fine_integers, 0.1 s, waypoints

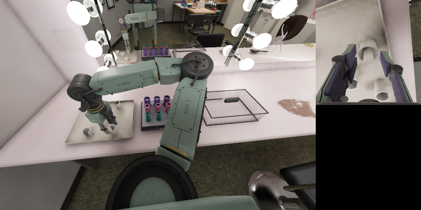R 520 204 71, 0 0 -100, -96 29 0, 43. Base. Head -6 49. Camera 234 -8 534, 66 -7 -75, -10 -100 0
52020,20384,7074,18654,-25238,30,4268,0,0,0,-993,8513

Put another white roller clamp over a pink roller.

51982,20392,4918,18767,-25194,-17,4270,52,10,-7,-1016,8462
